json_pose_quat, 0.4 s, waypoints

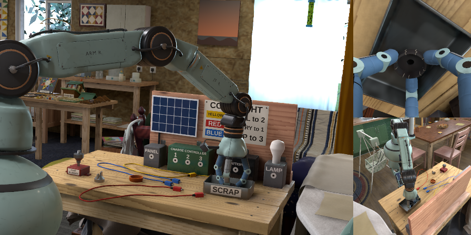R 594 -292 26, -1 0 -100, 99 16 -1, 38, tips 0 -29 146, 22 12 145, -23 13 146. Base. Camera -693 -761 431, 88 45 -15, 47 -88 6
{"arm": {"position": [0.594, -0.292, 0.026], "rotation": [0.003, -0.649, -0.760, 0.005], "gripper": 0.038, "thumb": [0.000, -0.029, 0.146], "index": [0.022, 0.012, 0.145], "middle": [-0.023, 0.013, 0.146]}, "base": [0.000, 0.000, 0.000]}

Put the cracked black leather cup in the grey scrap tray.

{"arm": {"position": [0.595, -0.292, 0.020], "rotation": [0.001, -0.649, -0.760, 0.005], "gripper": 0.023, "thumb": [0.000, -0.021, 0.144], "index": [0.016, 0.007, 0.143], "middle": [-0.016, 0.007, 0.143]}}
